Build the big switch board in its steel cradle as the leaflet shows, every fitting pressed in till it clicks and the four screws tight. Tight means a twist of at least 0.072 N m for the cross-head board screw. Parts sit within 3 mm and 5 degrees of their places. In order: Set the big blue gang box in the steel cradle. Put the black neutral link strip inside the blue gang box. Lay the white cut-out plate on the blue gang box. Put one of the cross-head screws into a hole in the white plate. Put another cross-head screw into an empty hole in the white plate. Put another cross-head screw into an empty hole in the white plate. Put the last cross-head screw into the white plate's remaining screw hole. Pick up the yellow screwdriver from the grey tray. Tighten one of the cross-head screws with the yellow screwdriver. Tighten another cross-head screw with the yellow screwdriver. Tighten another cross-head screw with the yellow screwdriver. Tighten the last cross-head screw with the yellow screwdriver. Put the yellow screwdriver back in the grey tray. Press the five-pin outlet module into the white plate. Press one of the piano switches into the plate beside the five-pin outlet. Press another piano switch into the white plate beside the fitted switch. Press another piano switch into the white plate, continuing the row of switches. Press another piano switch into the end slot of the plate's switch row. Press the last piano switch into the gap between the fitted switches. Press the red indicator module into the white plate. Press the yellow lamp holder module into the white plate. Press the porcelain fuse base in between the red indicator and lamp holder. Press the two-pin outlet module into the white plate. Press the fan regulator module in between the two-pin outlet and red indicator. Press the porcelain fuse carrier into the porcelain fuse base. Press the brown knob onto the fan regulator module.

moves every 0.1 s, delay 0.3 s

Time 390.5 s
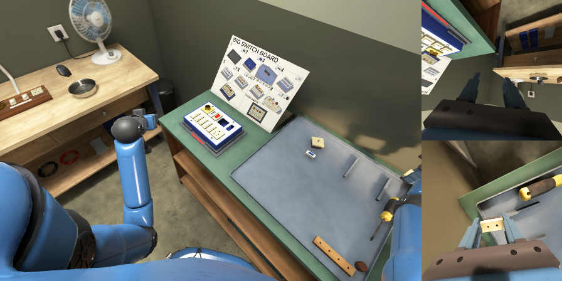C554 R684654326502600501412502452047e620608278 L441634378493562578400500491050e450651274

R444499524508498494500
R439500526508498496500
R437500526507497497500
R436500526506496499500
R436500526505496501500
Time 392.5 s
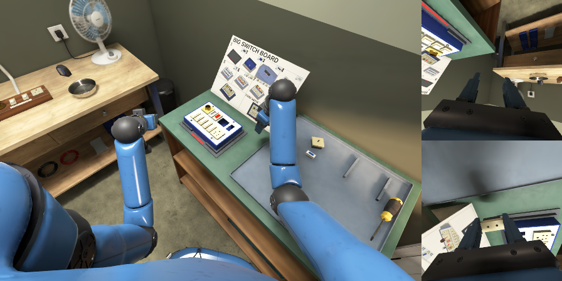C554 R552648379500598522423514437047e557629294 L442634378493562578400500491050e450651273

R466508511490499500500
R478514506494499499500
R491513503
R498509501
R501505500500500501500
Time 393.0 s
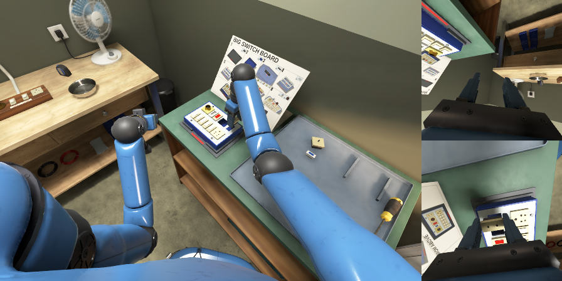C554 R527651386500600501425500434047e543610308 L442634378493562578400500491050e451651273

R501503499
R501501500
hold
hold
hold
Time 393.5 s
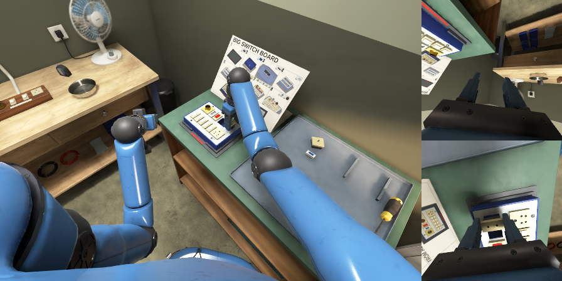C554 R526655387500600500425500433047e542608309 L442634378493562578400500491050e450651273

hold
R500503500
R500506501
R500509500
R501510500
R500512500
R500513500
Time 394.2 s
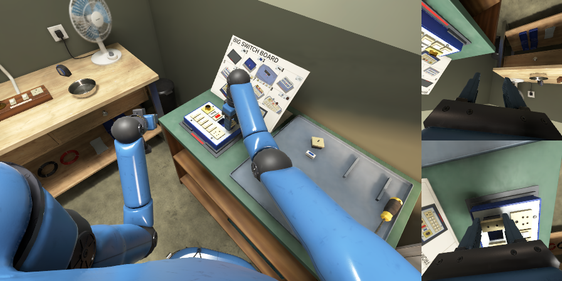C554 R526656387500600500425500433047e542608310 L442634378493562578400500491050e450651273

R500513500
R500514500
R500515500
hold
hold
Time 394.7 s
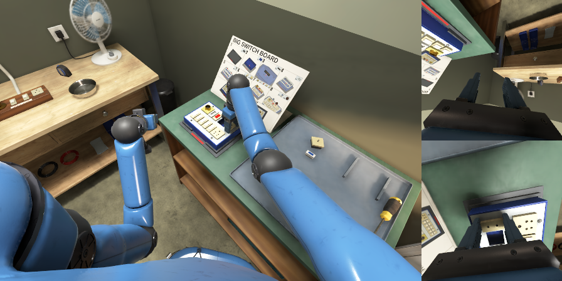C553 R526661388499600501426500433047e542609310 L442634379493562578400500491050e451651275

hold
R500507500
R500501501499500499510
R500500501499500499509
hold
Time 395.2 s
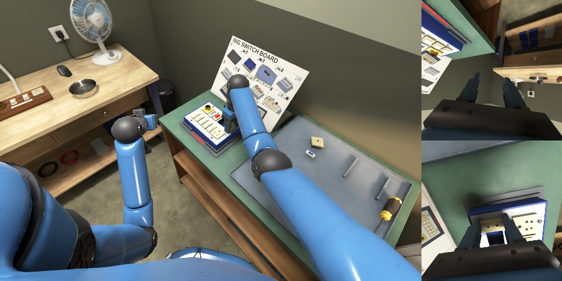C553 R526661388499600501426500433047e542608311 L442634379493562578400500491050e451651275

hold
hold
hold
hold
R500499499
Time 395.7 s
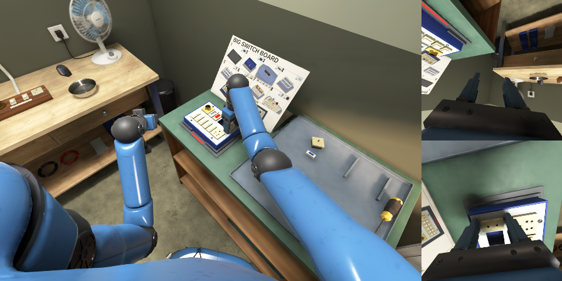C553 R526661387500600500426500433057e542608310 L442634378493562578400500491050e450651274

hold
hold
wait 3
R501489500
R506478499500501500506
R525476496500506500500
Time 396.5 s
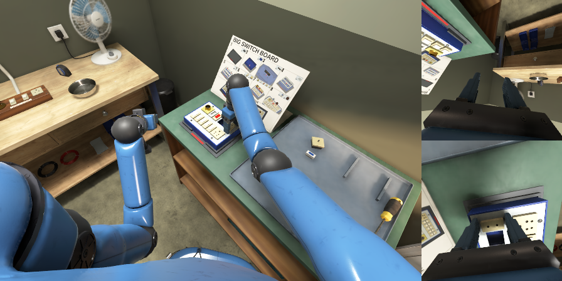C554 R526661387500600500426500433056e542608309 L442634378493562578400500491050e450651273

R545481493500511500500
R558489492502515501500
R563497491504517501500
R564500491504519500500
R563500491503520500500
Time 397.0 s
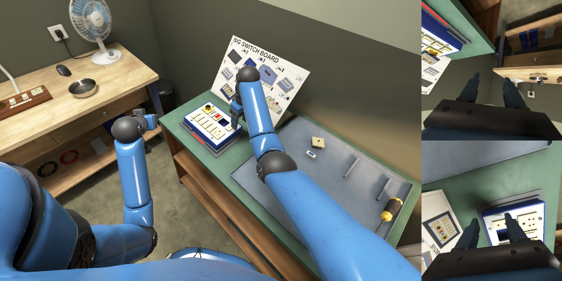C554 R537651386500600500420500440056e547611309 L442634378493562578400500491050e451651273

R563500491502521500500
R563500491501522500500
R563500490500521500500
R563500490499520501500
R563500490497520501500
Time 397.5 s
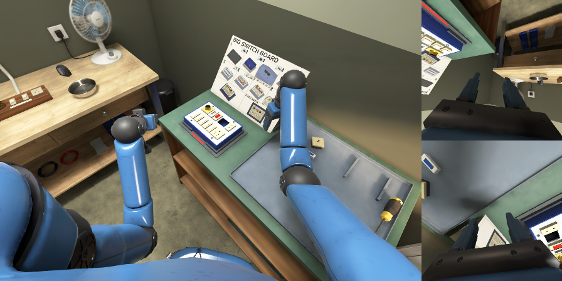C554 R572651381500600507404502473062e564620302 L442634378493562578400500491050e451651274

R562500490496518501500
R557505491496515501500
R548511492497512501500
R530517494498507500500
R512520498
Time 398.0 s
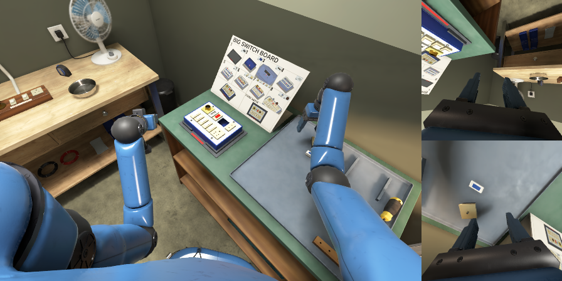C554 R607651375500600503401500512062e581616302 L442634378493562578400500491050e450651273

R502516500
R500509500
R499504500
R500502500
R500501500
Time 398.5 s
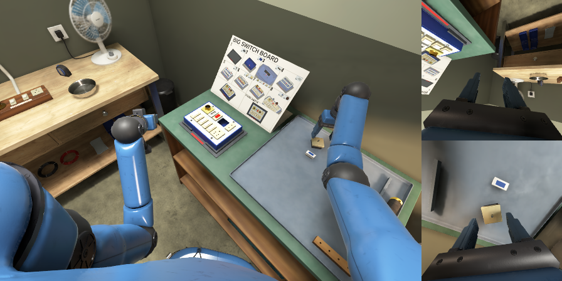C554 R621659373500600499403500523062e589613301 L442634378493562578400500491050e450651273

hold
hold
hold
hold
R500505500500501500500
R499511500
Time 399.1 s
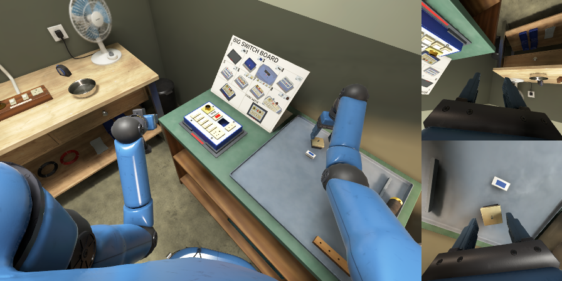C554 R621661373500600500403500523062e588613301 L442634378493562578400500491050e450651273

R499514499
R500514500
R500510500
R500506500
hold
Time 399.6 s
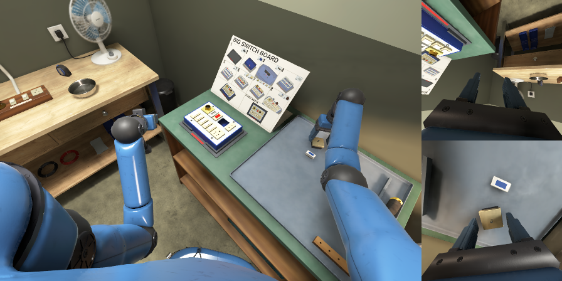C554 R621666373500600499403500524062e588614301 L442634378493562578400500491050e450651273

hold
R500499500501500500460
R500500500501500500460
R500500499500500500460
R500500499500500500460
